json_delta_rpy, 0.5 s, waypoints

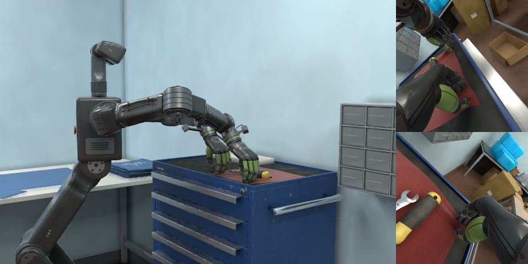R 531 -352 15, 0 0 -100, 51 -86 0, 13, tips 15 32 125, 21 59 125, 4 62 125, -13 60 122, -27 64 109. L 463 -165 15, 0 1 -100, -34 94 1, 20, tips 15 -28 125, 21 -64 125, 4 -62 125, -12 -62 122, -28 -64 109. Base. Camera -44 -1848 343, 25 96 -10, 97 -25 0

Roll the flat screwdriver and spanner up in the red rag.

{"right": {"position": {"x": -1.6, "y": 7.4, "z": -1.5}, "rotation": {"roll": -0.1, "pitch": 0.1, "yaw": 0.0}, "grip": 0.00, "thumb": {"thumb_x": 0.4, "thumb_y": 9.9, "thumb_z": 0.1}, "index": {"index_x": 0.0, "index_y": -8.9, "index_z": 0.1}, "middle": {"middle_x": 0.0, "middle_y": -9.8, "middle_z": 0.0}, "ring": {"ring_x": 0.0, "ring_y": -10.7, "ring_z": -0.7}, "little": {"little_x": -0.1, "little_y": -9.8, "little_z": 0.0}}, "left": {"position": {"x": 3.5, "y": -7.6, "z": -1.2}, "rotation": {"roll": 0.0, "pitch": -0.1, "yaw": -0.1}, "grip": 0.02, "thumb": {"thumb_x": 0.0, "thumb_y": -8.9, "thumb_z": -0.5}, "index": {"index_x": -0.1, "index_y": 8.4, "index_z": 0.2}, "middle": {"middle_x": 0.0, "middle_y": 9.8, "middle_z": 0.0}, "ring": {"ring_x": 0.0, "ring_y": 10.2, "ring_z": 0.1}, "little": {"little_x": -0.1, "little_y": 9.8, "little_z": 0.0}}}
